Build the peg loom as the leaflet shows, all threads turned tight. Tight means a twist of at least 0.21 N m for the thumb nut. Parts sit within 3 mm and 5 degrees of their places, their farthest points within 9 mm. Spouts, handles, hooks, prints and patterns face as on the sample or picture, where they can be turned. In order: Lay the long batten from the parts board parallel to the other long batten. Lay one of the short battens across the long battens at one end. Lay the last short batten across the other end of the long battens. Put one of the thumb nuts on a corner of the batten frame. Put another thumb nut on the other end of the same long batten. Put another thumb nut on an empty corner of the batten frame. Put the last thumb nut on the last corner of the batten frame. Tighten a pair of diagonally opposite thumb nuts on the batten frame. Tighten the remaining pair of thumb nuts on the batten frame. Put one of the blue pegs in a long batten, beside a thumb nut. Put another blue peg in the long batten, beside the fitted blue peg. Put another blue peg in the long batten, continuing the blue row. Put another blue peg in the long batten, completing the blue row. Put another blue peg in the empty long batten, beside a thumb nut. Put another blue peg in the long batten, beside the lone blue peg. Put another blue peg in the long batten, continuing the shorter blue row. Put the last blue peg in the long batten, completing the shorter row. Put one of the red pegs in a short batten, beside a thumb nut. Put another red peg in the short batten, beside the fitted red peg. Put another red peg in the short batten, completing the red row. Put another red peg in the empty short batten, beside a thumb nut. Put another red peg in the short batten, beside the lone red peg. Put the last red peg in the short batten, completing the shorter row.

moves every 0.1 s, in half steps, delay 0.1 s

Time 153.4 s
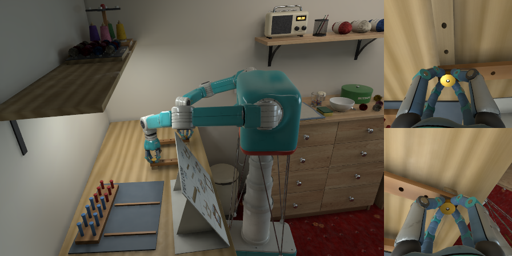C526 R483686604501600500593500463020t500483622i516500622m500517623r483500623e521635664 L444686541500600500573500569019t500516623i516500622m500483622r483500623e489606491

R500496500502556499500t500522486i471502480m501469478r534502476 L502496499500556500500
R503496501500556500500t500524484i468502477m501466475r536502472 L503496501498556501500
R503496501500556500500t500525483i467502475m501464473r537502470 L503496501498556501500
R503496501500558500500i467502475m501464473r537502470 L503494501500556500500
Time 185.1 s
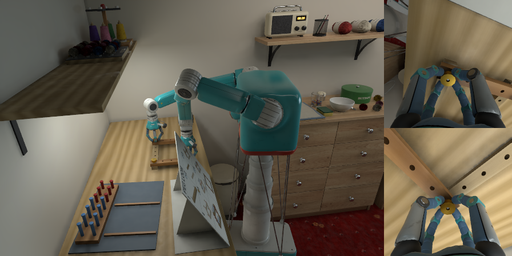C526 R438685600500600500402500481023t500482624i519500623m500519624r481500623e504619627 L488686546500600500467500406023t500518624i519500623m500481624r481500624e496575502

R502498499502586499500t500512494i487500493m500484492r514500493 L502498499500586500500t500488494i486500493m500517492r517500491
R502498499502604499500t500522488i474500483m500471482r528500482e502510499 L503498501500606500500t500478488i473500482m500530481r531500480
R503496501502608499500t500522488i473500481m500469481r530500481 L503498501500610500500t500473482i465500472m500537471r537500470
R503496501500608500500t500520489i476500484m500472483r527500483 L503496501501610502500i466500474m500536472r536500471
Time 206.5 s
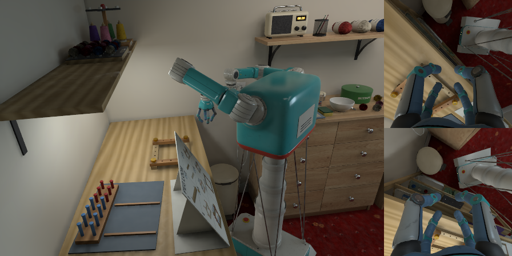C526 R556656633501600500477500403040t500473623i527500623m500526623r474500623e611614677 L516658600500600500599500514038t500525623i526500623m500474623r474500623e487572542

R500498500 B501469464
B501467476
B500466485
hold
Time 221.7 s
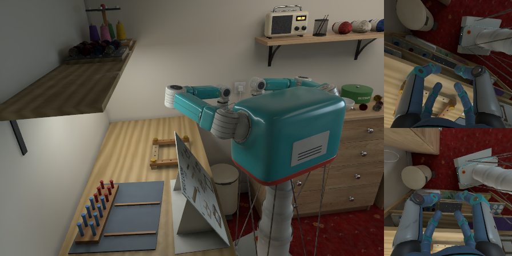C526 R585661597501600499444500417040t500473623i527500623m500526623r474500623e653619618 L536664580500600499597500477038t500525623i526500623m500474623r474500623e478600538

L446500466500498500500t500496500i495500500m500505500r504500500
L428500457500496500500i496500499m500504499r504500499
L415502448500492500500t500491497i486500494m500514494r514500495
L412502445500486500500t500498500i496500499m500504499r503500499
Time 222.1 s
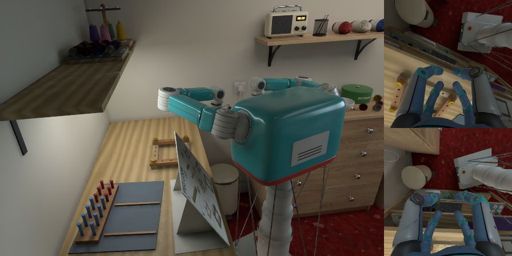C526 R585661597500600499444500417040t500473623i527500623m500526623r474500623e653619618 L525664574500600500598500479028t500521623i521500623m500479623r478500623e469600529

L410500444500482500500t500493497i490500496m500510496r509500496
L410500444500480500500t500504502i507500503m500493503r495500503
L412502443500480500500
L412502445500480500500r494500503e470484407
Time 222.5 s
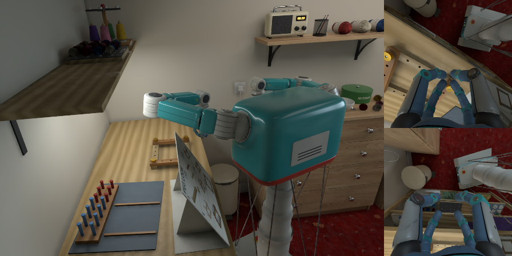C526 R585661597500600499444500417040t500473623i527500623m500526623r474500623e653619618 L505665562500600500600500491015t500515621i513500620m500487620r486500620e457599510

L412502445500478500500
L412500443500478500500
L413502441498478501500
L413502441499478502500
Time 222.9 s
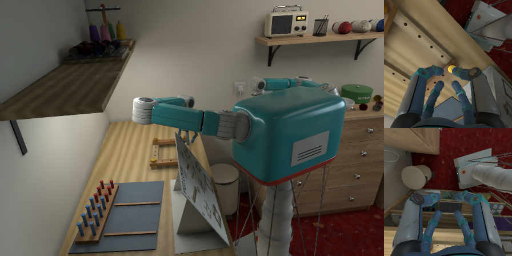C526 R585661597500600499444500417040t500473623i527500623m500526623r474500623e653620618 L486666550500600500600500507027t500520623i520500623m500480623r480500623e451596488

L414502438501478502500
L416500438500480500500
L416500436500480500500
L416502436500478500500
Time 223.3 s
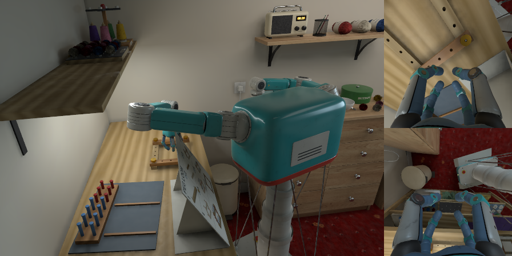C526 R585661597501600499444500417040t500473623i527500623m500526623r474500623e653619618 L467667537500600500597500523027t500520623i520500623m500480623r480500623e451594469

R500498500 L420502434500478500500
L421502432500478500500
L420502430500478500500
L422502428498478501500
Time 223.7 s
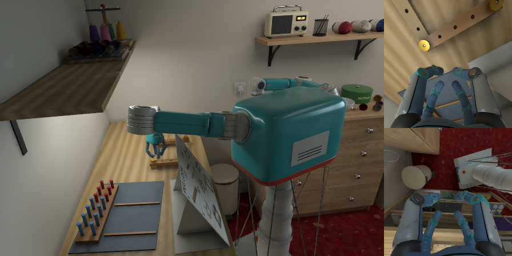C526 R585661597501600499444500417040t500473623i527500623m500526623r474500623e653620618 L449668523500600500592500539027t500520623i520500623m500480623r480500623e455590454

L424502427499478502500
L426502426501480502500
L426502426500480500500
L427500424500478500500
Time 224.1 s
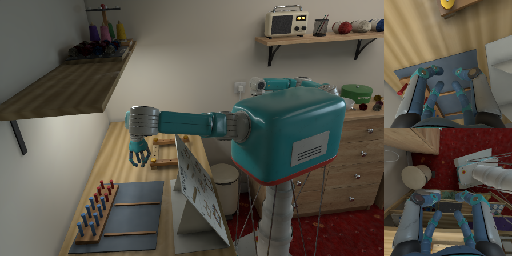C526 R585661597501600499444500417040t500473623i527500623m500526623r474500623e653620618 L432669507500600500585500553027t500520623i520500623m500480623r480500623e460587446

L427502424500478500500
L429502423500478500500
L429502423500478500500
L428502421500480500500
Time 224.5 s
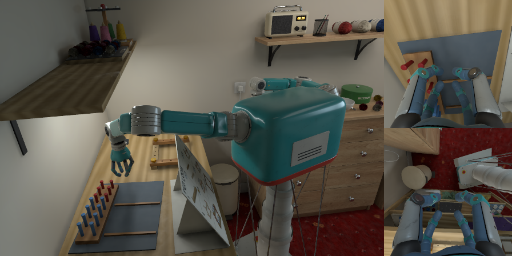C526 R585661597500600499444500417040t500473623i527500623m500526623r474500623e653620618 L416669490500600500575500566027t500520623i520500623m500480623r480500623e462586443

L428502421501482502500
L431502423499486502500
L434502426498490501500
L440502432500492500500
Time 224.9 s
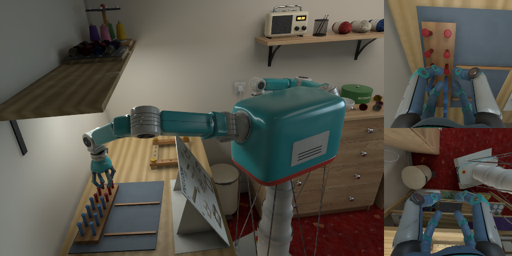C526 R585661597500600499444500417040t500473623i527500623m500526623r474500623e653620618 L401670474500600500565500576027t500520623i520500623m500480623r480500623e461588444

L453502449
L471500465
L485498484
L496498495
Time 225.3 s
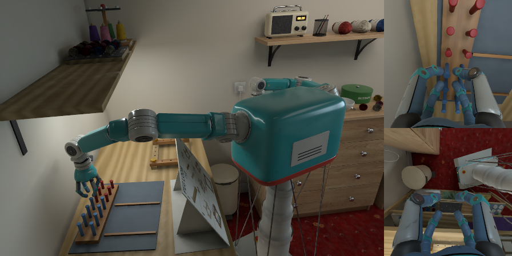C526 R585661597500600499444500417040t500473623i527500623m500526623r474500623e653620618 L391671462500600500563500578027t500520623i520500623m500480623r480500623e457593448

hold
hold
L502512493
L505526490
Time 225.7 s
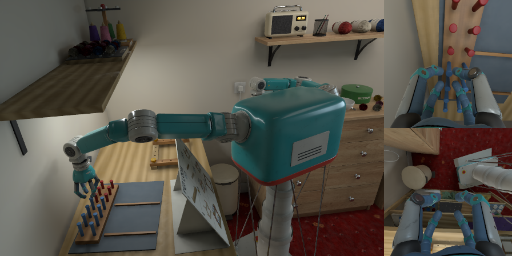C526 R585661597501600499444500417040t500473623i527500623m500526623r474500623e653619618 L390671462499600500563500578027t500520623i520500623m500480623r480500623e457593448

L504534493
L503532497
L500520500
hold
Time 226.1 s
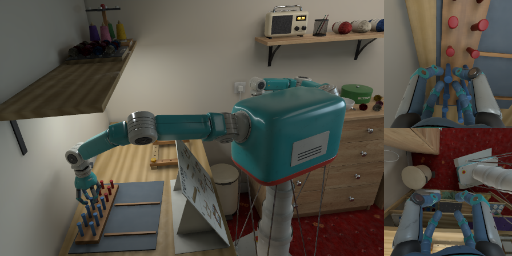C526 R585661597501600499444500417040t500473623i527500623m500526623r474500623e653620618 L391678460500600500563500578027t500520623i520500623m500480623r480500623e456595449

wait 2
Lt500494500i495500500m500505500r505500500
L502498499500502500500
Lt500494500i495500500m500505500r505500500
L501496498500500500500t500494500i495500500m500505500r505500500
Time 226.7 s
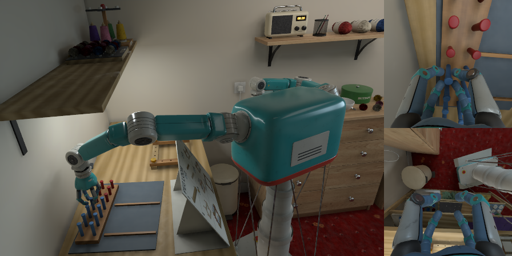C526 R585661597501600499444500417040t500473623i527500623m500526623r474500623e653620618 L391679460500600500563500578020t500516623i518500623m500482623r483500623e456596449

L499496498500498500500t500495500i495500500m500505500r505500500
Lt500496500i494500500m500505500r505500500
Lt500499499i498500499m500502499r502500499
L502496499t500493496i490500495m500510495r509500495
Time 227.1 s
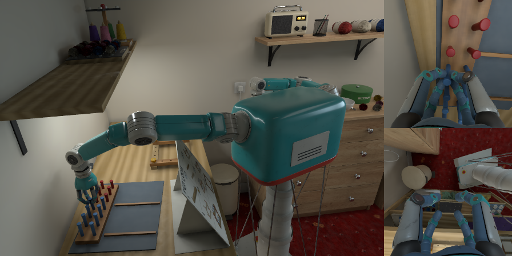C526 R585661597501600499444500417040t500473623i527500623m500526623r474500623e653620618 L391679460500600500563500578010t500511624i513500624m500487624r488500623e456596449

L502482499t500487492i483500489m500518489r517500489
L500460500t500484490i478500485m500522485r521500486
L502434501t500487492i482500488m500519488r517500489
L508420506t500490494i485500491m500516491r513500492
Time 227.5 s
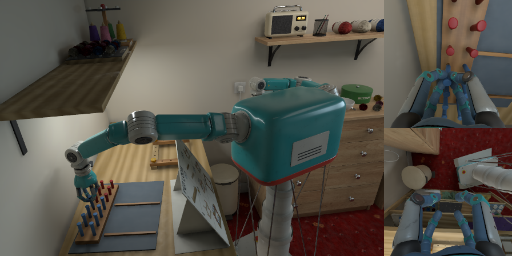C526 R585661597501600499444500417040t500473623i527500623m500526623r474500623e653620618 L391675460499600500563500578007t500509622i511500622m500489622r490500622e457594448

L520432517
L535456533
L553478551
L568492565
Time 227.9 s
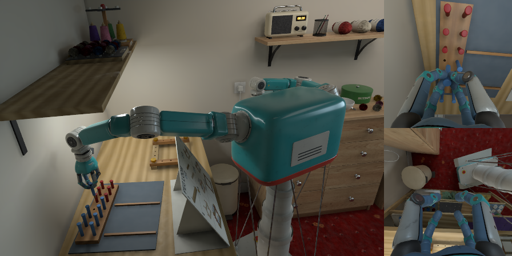C526 R585661597501600499444500417040t500473623i527500623m500526623r474500623e653619618 L395662465499600500563500578007t500509622i511500622m500488622r490500622e461587443

L576498573
L579498576
L579498576
L579498574
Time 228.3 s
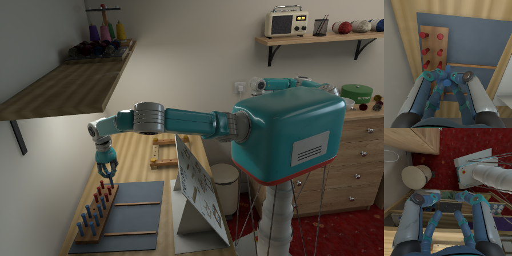C526 R585661597501600499444500417040t500473623i527500623m500526623r474500623e653619618 L410661480499600500563501578007t500509622i511500622m500488622r490500622e465582439

L579498574
L577496575
L577498575
L577498575
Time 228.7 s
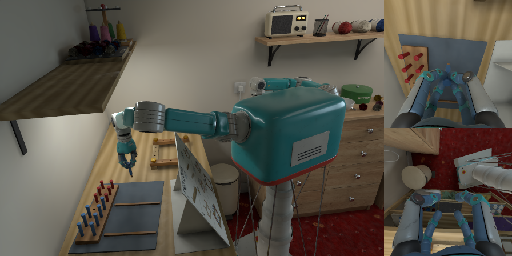C526 R585661597501600499444500417040t500473623i527500623m500526623r474500623e653619618 L427661497499600500563501578007t500509622i511500622m500488622r490500622e465582440

L579498576
L579496576
L577496575
L577498575
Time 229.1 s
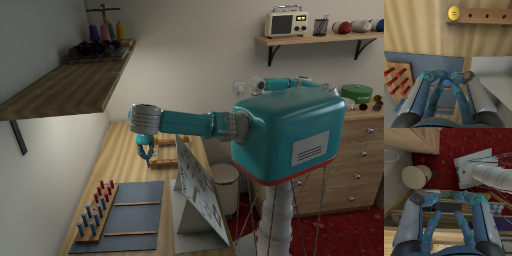C526 R585661597501600499444500417040t500473623i527500623m500526623r474500623e653619618 L444661513499600500563501578007t500509622i511500622m500488622r490500622e460586446

L577498575e469528564
L577498575m500516490r512500493
L577496575
L579498574
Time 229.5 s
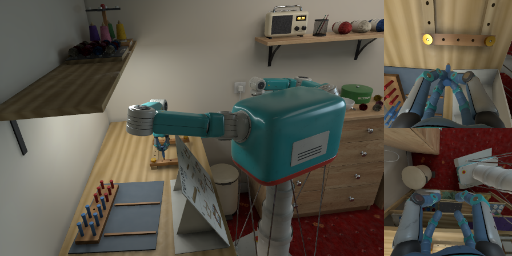C526 R585661597500600499444500417040t500473623i527500623m500526623r474500623e653619618 L461661530500600500563501578007t500509622i511500622m500488622r490500622e453593460

L579498574
L576498573502502499500
L567502563e502520591
L555510550
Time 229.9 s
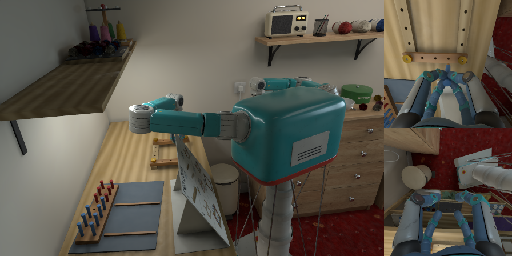C526 R585661597501600499444500417040t500473623i527500623m500526623r474500623e653619618 L478661547500600500563500577007t500509622i511500622m500488622r490500622e450600480

L538534535
L520558519
L509558508
L502542501
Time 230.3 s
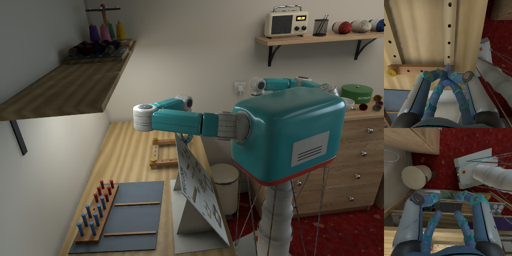C526 R585661597500600499444500417040t500473623i527500623m500526623r474500623e653620618 L486669555500600500563500577007t500509622i511500622m500488622r490500622e451606493

L501522498
hold
hold
hold
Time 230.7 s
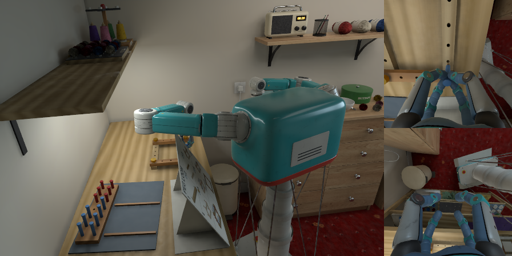C526 R585661597501600499444500417040t500473623i527500623m500526623r474500623e653620618 L486675555500600500563500577007t500509622i511500622m500488622r490500622e451609494

L501498502498500501500
L502500506497500503500
L502502506497500503500
L502502506497500503500
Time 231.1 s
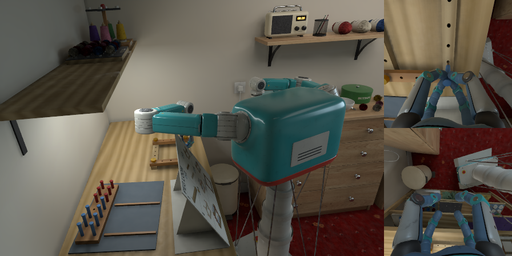C526 R585661597501600499444500417040t500473623i527500623m500526623r474500623e653620618 L486675556499600499563502577007t500509622i511500622m500488622r490500622e451609495

L501502504
L501504502499500502500
L502506499
L501508498
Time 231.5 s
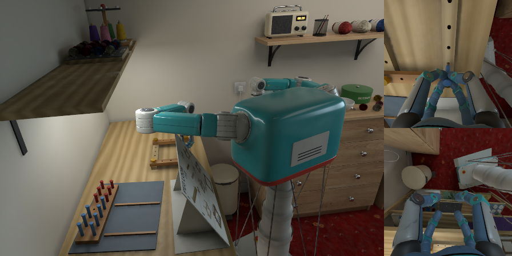C526 R585661597501600499444500417040t500473623i527500623m500526623r474500623e653620618 L486677557497600497563504577007t500509622i511500622m500488622r490500622e452610497

L499510498
L499512498
L501516498t500489493i484500490m500518489r513500493
L501518498t500487492i482500488m500520487r515500491
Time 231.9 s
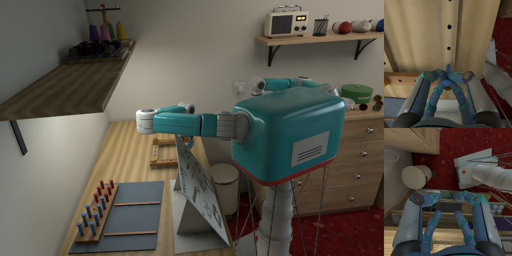C526 R585661597500600499444500417040t500473623i527500623m500526623r474500623e653620618 L486679557497600497563504577007t500509622i511500622m500488622r490500622e452611498

Lt500486491i480500487m500522485r517500490
L499506498t500485491i479500486m500523485r518500489
hold
hold
